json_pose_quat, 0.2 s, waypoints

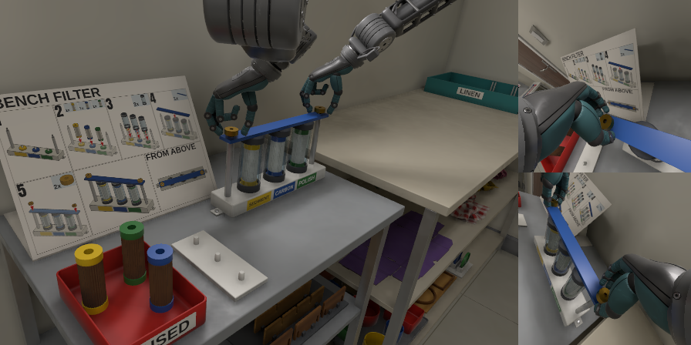R 258 -214 199, 0 -2 -100, 83 55 -1, 37, tips 15 20 124, 24 72 126, 7 73 125, -10 40 66. L 260 94 200, 0 -2 -100, -69 -73 1, 37, tips 15 -20 124, 24 -73 125, 6 -73 125, -10 -40 66. Base. Camera -324 630 487, 61 -66 -44, -70 -70 9
{"right": {"position": [0.258, -0.214, 0.199], "rotation": [0.005, 0.474, 0.881, -0.007], "gripper": 0.037, "thumb": [0.015, 0.020, 0.124], "index": [0.024, 0.072, 0.126], "middle": [0.007, 0.073, 0.125], "ring": [-0.010, 0.040, 0.066]}, "left": {"position": [0.260, 0.094, 0.200], "rotation": [0.007, 0.929, -0.370, 0.004], "gripper": 0.037, "thumb": [0.015, -0.020, 0.124], "index": [0.024, -0.073, 0.125], "middle": [0.006, -0.073, 0.125], "ring": [-0.010, -0.040, 0.066]}, "base": [0.000, 0.000, 0.000]}

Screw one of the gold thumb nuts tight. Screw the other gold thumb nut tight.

{"right": {"position": [0.261, -0.215, 0.200], "rotation": [0.002, 0.326, 0.945, -0.004], "gripper": 0.028, "thumb": [0.015, 0.024, 0.124], "index": [0.024, 0.067, 0.126], "middle": [0.007, 0.068, 0.125], "ring": [-0.010, 0.041, 0.066]}, "left": {"position": [0.260, 0.096, 0.200], "rotation": [0.003, 0.978, -0.208, 0.001], "gripper": 0.029, "thumb": [0.015, -0.024, 0.124], "index": [0.024, -0.069, 0.125], "middle": [0.006, -0.068, 0.125]}}
